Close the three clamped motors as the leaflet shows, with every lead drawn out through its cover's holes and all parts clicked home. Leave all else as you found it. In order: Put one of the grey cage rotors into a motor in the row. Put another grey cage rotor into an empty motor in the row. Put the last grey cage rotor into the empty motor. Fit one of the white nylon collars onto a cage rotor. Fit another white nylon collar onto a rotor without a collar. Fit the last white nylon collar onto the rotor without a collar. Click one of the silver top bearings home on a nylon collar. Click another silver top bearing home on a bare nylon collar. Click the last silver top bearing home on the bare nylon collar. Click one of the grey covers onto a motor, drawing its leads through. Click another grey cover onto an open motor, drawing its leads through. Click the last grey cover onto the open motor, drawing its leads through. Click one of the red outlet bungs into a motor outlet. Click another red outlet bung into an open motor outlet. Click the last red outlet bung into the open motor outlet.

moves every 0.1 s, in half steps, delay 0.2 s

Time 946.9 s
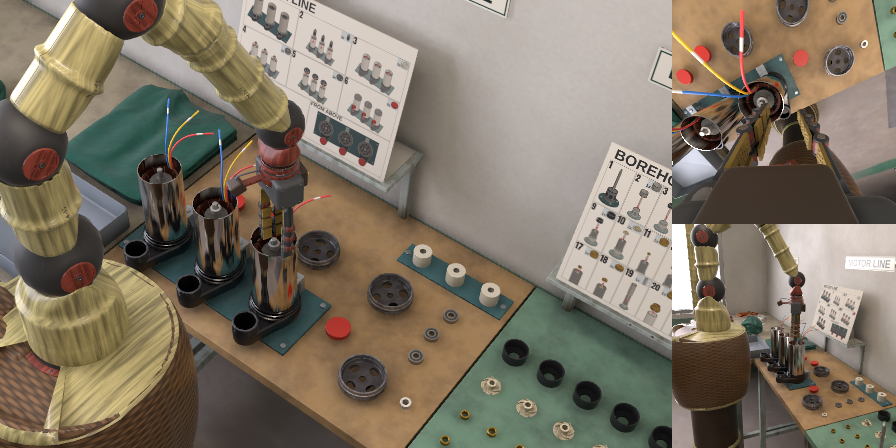C547 R481824539499600501543501410044e431670503

R564522451499520498500
R566526450499520498500
R573532446499522498500
R578538443499524498500
R580542442499526498500
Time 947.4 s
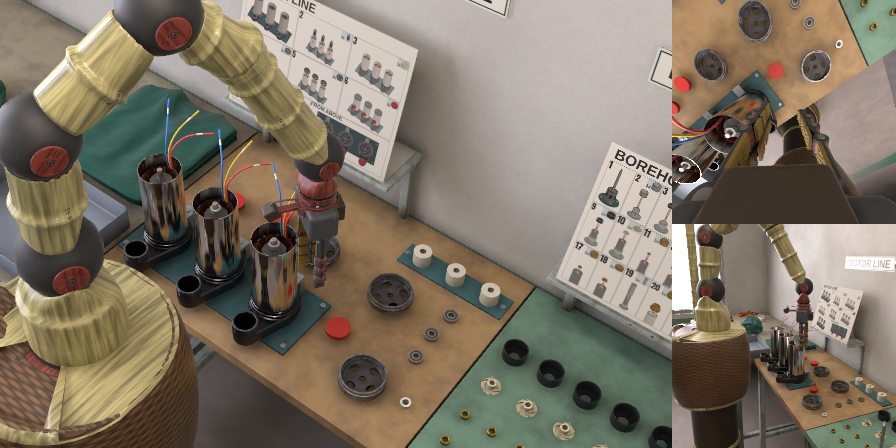C547 R496831528499600501528501404044e444676501

R578546443498526497500
R576548444498526497500
R576548444499526498500
R577548446499526498500
R576552447498526497500
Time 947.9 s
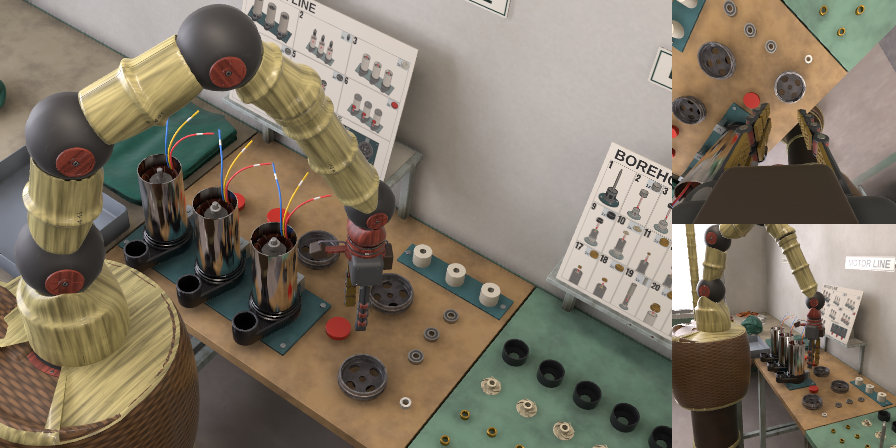C547 R518843513499600501504501400044e463687496

R572556449498526497500
R564566455499526498500
R551576465499524498500
R532580475498522497500
R516574487500518496500
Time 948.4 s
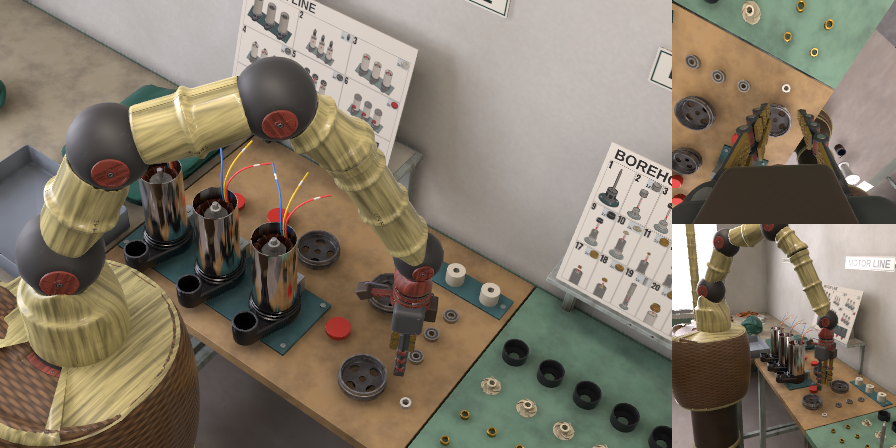C547 R537862500498600500479500402044e480703491

R506558494500512496500
R501536497501508497500
R500518500
hold
R496500500499500498500
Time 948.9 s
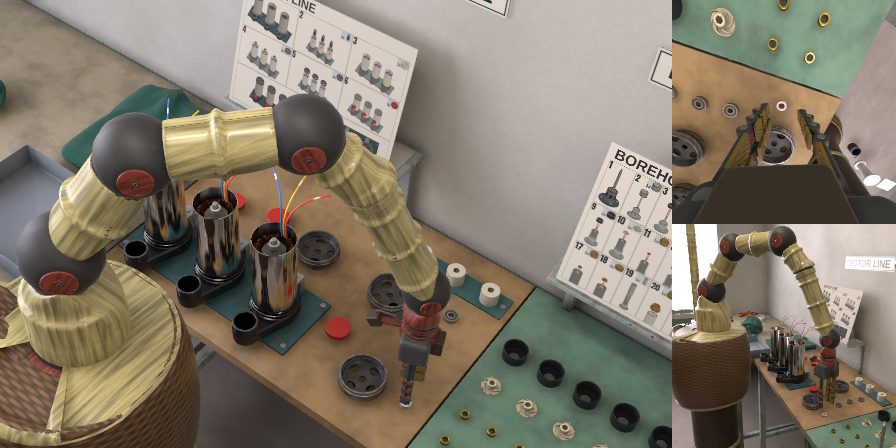C547 R539873498500600501471501404044e487714490

hold
hold
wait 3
R497496502
R495496503
hold
